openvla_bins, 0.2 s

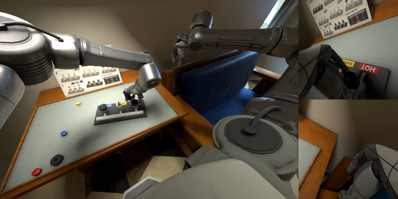R 167 -226 621, 0 71 70, -24 -68 69, 29, tips 14 20 134, 17 82 135, 7 47 80, -11 43 71. L -84 12 580, 0 72 70, 88 33 -34, 21, tips 14 -23 134, 16 -75 135, 7 -47 76, -11 -44 68. Base. Camera 503, 0 -71 -70

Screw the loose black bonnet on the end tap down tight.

128 128 128 128 128 128 70 128 128 128 128 128 128 128 128 128 128 128 128 128 128 128 128 183 180 16 128 128 128 128 128 128 128 128 126 128 128 127 128 128 128
